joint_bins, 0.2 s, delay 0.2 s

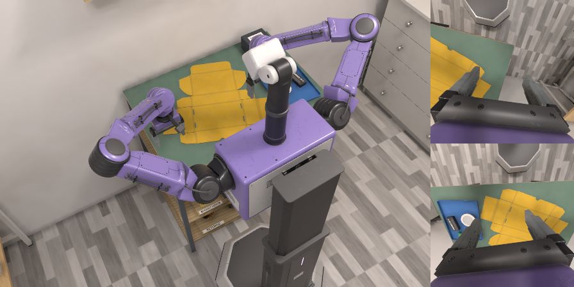R joints 147 50 46 127 -34 -90 80, 384 -188 238, 0 0 -100, -9 100 0, 94. L joints 152 49 34 128 -39 -80 77, 395 214 205, 0 0 -100, 0 100 0, 94. Torso joints 743. Base. Camera -556 495 1475, 53 -26 -81, -51 -86 -6

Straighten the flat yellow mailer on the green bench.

97 131 148 121 111 123 98 255 128 128 128 128 128 128 128 255 128 128 128 128
